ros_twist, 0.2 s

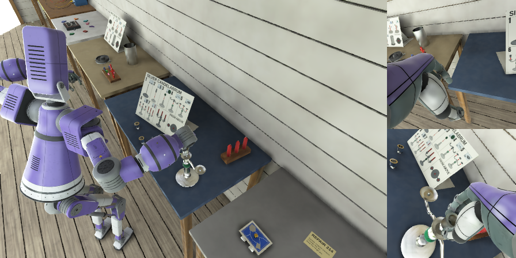R 224 -571 227, 0 0 -100, 93 36 0, 24, tips 16 26 124, 24 65 125, 6 65 125, -10 43 56. L 381 264 252, 4 -34 -94, -100 -9 -1, 37, tips 15 -11 124, 15 -82 125, 6 -44 74, -10 -40 66. Base. Camera -386 -907 1035, 65 31 -70, 43 -90 -1

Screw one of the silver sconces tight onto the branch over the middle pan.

right_twist: {linear: {x: 0.000, y: 0.000, z: -0.024}, angular: {x: 0.00, y: 0.00, z: 0.00}}
right_gripper: {position: 0.009}
right_thumb: {thumb_x: 0.000, thumb_y: 0.000, thumb_z: 0.000}
right_index: {index_x: 0.000, index_y: 0.000, index_z: 0.000}
right_middle: {middle_x: 0.000, middle_y: 0.000, middle_z: 0.000}
right_ring: {ring_x: 0.000, ring_y: 0.000, ring_z: 0.000}
left_twist: {linear: {x: 0.000, y: 0.000, z: 0.000}, angular: {x: 0.00, y: 0.00, z: 0.00}}
left_gripper: {position: 0.037}
left_thumb: {thumb_x: 0.000, thumb_y: 0.000, thumb_z: 0.000}
left_index: {index_x: 0.000, index_y: 0.000, index_z: 0.000}
left_middle: {middle_x: 0.000, middle_y: 0.000, middle_z: 0.000}
left_ring: {ring_x: 0.000, ring_y: 0.000, ring_z: 0.000}
cmd_vel: {linear: {x: 0.000, y: 0.000}, angular: {z: 0.00}}
